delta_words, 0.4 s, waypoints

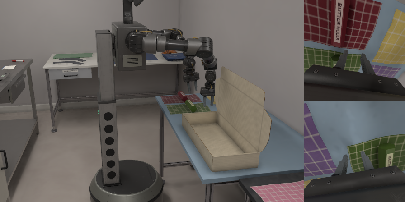R 381 727 1946, -1 100 7, -99 0 -16, 39. L 298 681 2139, 16 99 -1, 97 -16 16, 39. Base. Camera 776, 0 34 94, 100 1 0

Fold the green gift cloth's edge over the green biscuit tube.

R left 1 down 17 near 1 tipaway 0 close 3 L right 51 down 34 near 47 tipnear 2 tipleft 7 close 3 B500500500
